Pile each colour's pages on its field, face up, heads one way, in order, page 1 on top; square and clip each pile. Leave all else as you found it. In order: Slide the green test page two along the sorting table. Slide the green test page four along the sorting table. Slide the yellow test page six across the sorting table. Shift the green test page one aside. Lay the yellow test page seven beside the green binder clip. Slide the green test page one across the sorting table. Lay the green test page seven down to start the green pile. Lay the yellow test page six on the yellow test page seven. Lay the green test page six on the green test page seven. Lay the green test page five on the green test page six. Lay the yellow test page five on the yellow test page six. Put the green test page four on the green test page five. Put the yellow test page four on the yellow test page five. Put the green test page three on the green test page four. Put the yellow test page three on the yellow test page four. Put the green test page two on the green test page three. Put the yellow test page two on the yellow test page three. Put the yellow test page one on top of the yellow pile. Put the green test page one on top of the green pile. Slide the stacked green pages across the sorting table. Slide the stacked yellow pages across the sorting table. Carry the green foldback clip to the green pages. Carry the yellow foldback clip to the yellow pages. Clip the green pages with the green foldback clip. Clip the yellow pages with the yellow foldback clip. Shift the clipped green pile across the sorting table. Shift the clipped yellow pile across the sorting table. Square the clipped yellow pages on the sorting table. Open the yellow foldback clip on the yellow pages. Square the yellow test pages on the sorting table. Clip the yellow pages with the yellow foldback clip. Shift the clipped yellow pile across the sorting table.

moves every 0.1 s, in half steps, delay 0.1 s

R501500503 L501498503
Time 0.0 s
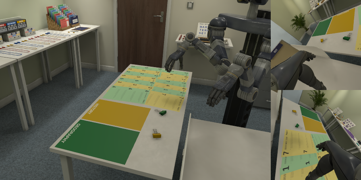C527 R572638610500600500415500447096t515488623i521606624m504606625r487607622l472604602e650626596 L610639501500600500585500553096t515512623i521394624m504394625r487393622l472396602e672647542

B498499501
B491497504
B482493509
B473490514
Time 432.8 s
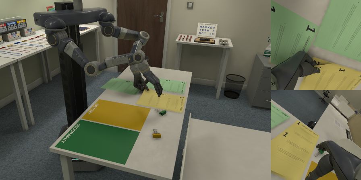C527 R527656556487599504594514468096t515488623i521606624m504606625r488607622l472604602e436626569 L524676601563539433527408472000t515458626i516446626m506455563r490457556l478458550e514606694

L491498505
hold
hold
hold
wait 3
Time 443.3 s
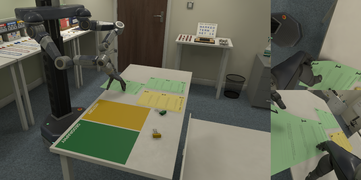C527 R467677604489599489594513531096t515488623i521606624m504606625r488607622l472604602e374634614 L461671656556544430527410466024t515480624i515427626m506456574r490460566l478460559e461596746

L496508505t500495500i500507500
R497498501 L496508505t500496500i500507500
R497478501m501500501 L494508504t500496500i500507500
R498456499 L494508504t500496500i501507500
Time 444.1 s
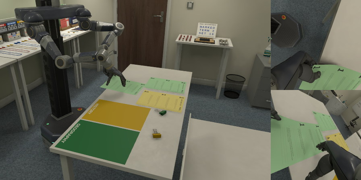C527 R467667604489599489594514531096t515488623i521606624m504606626r488607622l472604602e375632613 L459675658556544430527410466003t515468625i516444626m506456574r490460566l478460559e460599747

L497504503499500502500t500495500i501506499
Lt500495500i501504499
Lt500494500i501504499
Lt500493499
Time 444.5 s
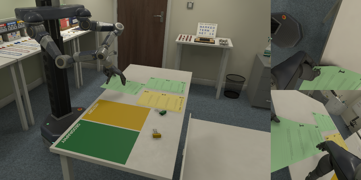C527 R466666604489599489594514531096t515488623i521606624m504607626r488607622l472604602e375631613 L459676658556544430528410466000t515464625i517450625m506456574r490460566l478460559e459600748

Lt500494498i500504498
Lt501491497i501509497m500500498r500500498l501500499
Lt501489496i502512495m500500497r500500497l501500497
Lm500500497
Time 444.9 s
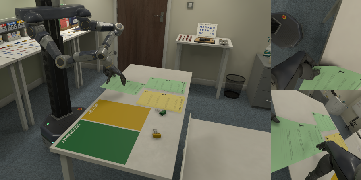C527 R466666604489599489594514531096t515488623i521606624m504607626r488607622l472604602e375631613 L459676658556544430528410466000t515462625i517448626m506456574r490460566l478460559e459600748

Lm500500497r500500497
Lm500500497r500500497l501500498
R496498500 Lm500500497l501499498
R470490484500508500500 L497484501m500500497r500500497l500499498
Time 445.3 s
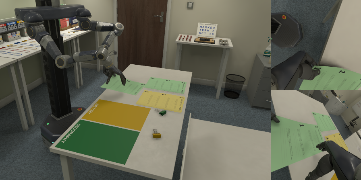C527 R466666604489599489594514531096t515488623i521606624m504607626r488607622l472604602e375631613 L459676658556544430528410466000t516462625i518448626m506456570r490460562l479460556e459600748

R437480465502518501500 L500466504m500500497l500500498
R418476457504522500500 L507442510499500497500m500500497r500499497l500500498e498460519
R415474456503522499500 L515424511495502496500m500500497l500499498
R416474458502522501500 L520414513492502494500m500500497r500499498l500499498
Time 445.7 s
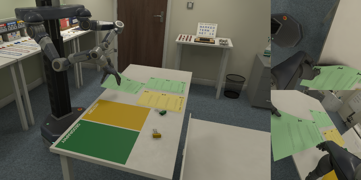C527 R456662598488599492597513521096t515488623i521606624m504607626r488607622l472604602e368637611 L460669659556543430527410466000t516462625i518448626m506456566r490460559l479460553e459594750

R417474459504524502500 L520412513492502492500r500499498
R416474456504524502500 L522410510492502492500m500499498l500499499
R416476456504522502500 L524410506492500494500r499499499
R416476456504522502500 L526408501491498491500r499499499
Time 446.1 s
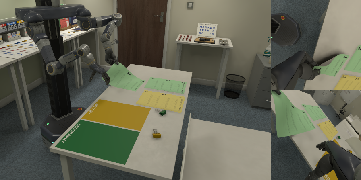C527 R438657588488599496599512504096t515488623i521606624m504607626r488607622l472604602e358644610 L465649662557537426522407471000t516462625i518448626m507456563r490459557l478459551e455578758

R417474455504522502500 L530406496491494491500r499498499e476460520
R416474456504522502500 L532406492491492491500e482488521
R420476458504522502500 L533408490489492491500e486498516
R447482472502514501500 L533406490489492491500e491502509
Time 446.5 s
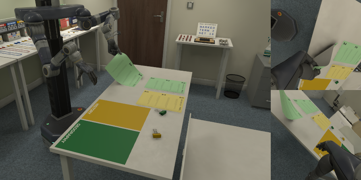C527 R419651579487599501598513487096t515488623i521606624m504607626r488607622l472604602e351647609 L472628661561529427518404478000t516462625i518448626m506455562r490457556l478458551e450568763

R478494490 L533406490491492491500e499510502
R496500500501500503500 L533412484491492491500e510514491
L537422477489492491500e520518480
R500498500 L542438464491494491500e532524462
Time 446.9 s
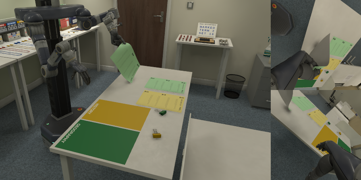C527 R412649575487599503597514481096t515488623i521606624m504607626r488607622l472604602e349647608 L480608659567519429513402486000t516462625i518448626m506455562r489457556l478458551e450569764

L546456450496496494500e539512447
L549476434498498495500e540498435
L554488423497500497500e540506424
L553496419497500497500e539518417
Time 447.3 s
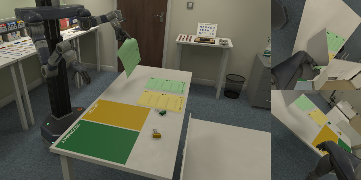C527 R413649575486599503597514481096t515488623i521606624m504607626r488607622l472604602e350647608 L491597648570513430509401491000t516462625i518448626m506455562r489457556l478458551e457571754

L553500419497500497500e532514418
L553498419497500497500
L553498419
L546498415497500497500
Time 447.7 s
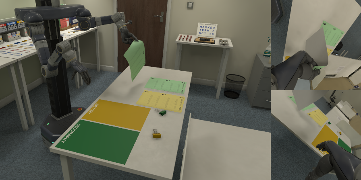C527 R413649575486599503597514481096t515488623i521606624m504607626r488607622l472604602e350647608 L504597630570511430508401493000t516462625i518448626m506455562r489457556l478458551e464574736

L537498411
L523500408e502498402
L512500403
L502498400
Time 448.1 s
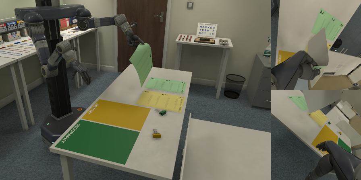C527 R413649575486599503597514481096t515488623i521606624m504607626r488607622l472604602e350647608 L513597610571509430507400494000t516462625i518448626m506455562r489457556l478458551e466575716

L497498403
L496498435
L497498477
hold
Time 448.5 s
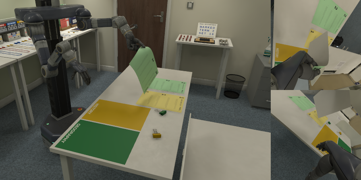C527 R413649575486599503597514481096t515488623i521606624m504607626r488607622l472604602e350647608 L513597590571509430507400493000t516462625i518448626m506455562r489457556l478458551e463575696

hold
hold
hold
R500500500
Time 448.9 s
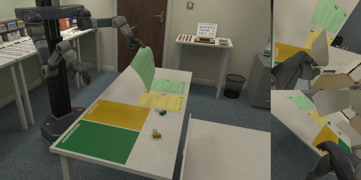C527 R413649575486599503597514481096t515488623i521606624m504607626r488607622l472604602e350647608 L514596590571509430506400494000t516462625i518448626m506455562r489457556l478458551e463575696

hold
R499500502
hold
hold
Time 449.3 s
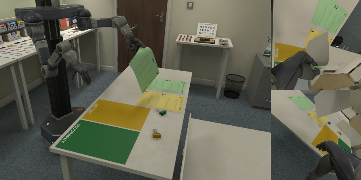C527 R413649575486599503597514481096t515488623i521606624m504607626r488607622l472604602e350647608 L514597590571509430506400494000t516462625i518448626m506455562r489457556l478458551e463575696

hold
B502502500
B507509500
B513518500
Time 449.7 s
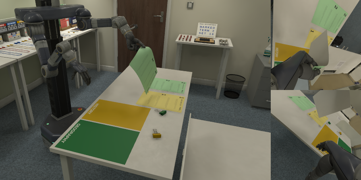C527 R413649575486599503597514481096t515488623i521606624m504607626r488607622l472604602e350647608 L514596590571509430506400494000t516462625i518448626m506455562r489457556l478458551e463575696

L507504503 B520528500
B527536501
B532542501
B535546501
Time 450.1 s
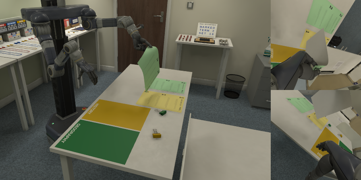C527 R427649578486599503597514481096t515488623i521606624m504607626r488607622l472604602e364647611 L527597593571509430506400494000t516462625i518448626m506455562r489457556l478458551e477575698

B537549500
B538551500
B537551501
B535548501
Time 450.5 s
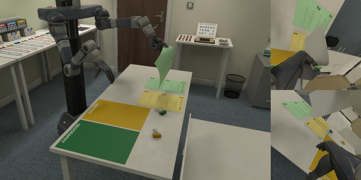C527 R454650584486599503597514481096t515488623i521606624m504607626r488607622l472604602e390647617 L554597599571509430506400494000t516462625i518448626m506455562r489457556l478458551e503575704

B532543501
R496498500 B528538500
B523531500
B517522500
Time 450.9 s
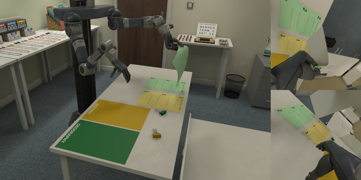C527 R478650590486599503597514481096t515488623i521606624m504607626r488607622l472604602e414647623 L579597605571509430507400494000t516462625i518448626m506455562r489457556l478458551e527575711

B510513501
hold
hold
hold
